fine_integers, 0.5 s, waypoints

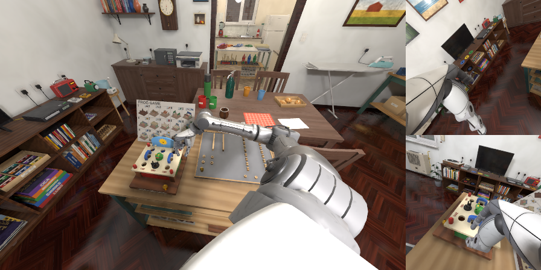R 533 -284 162, -23 29 -93, 77 63 0, 11, tips 15 31 134, 17 69 136, 7 47 80, -11 43 72. L 353 419 492, -1 0 -100, -97 -26 1, 104, tips 9 10 133, 25 -112 135, 6 -113 135, -11 -113 131. Base. Head -42 42. Camera 115 -56 719, 55 -50 -67, -67 -74 0
53304,-28362,16243,-11933,-25182,-2361,1115,1527,3070,13434,1666,6918,13550,697,4690,8043,-1078,4350,7185,35276,41893,49234,24866,-19127,-52,10370,877,991,13309,2491,-11246,13485,648,-11256,13531,-1138,-11320,13130,0,0,0,-7333,7345

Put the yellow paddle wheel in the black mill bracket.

48193,-38069,7400,-10198,-22408,-3881,917,1593,3216,13437,1697,6833,13554,597,4690,8043,-1077,4351,7154,35276,41829,49244,24870,-19126,-56,10370,877,990,13309,2491,-11247,13484,648,-11254,13532,-1139,-11320,13130,3,-3,-4,-7329,7344
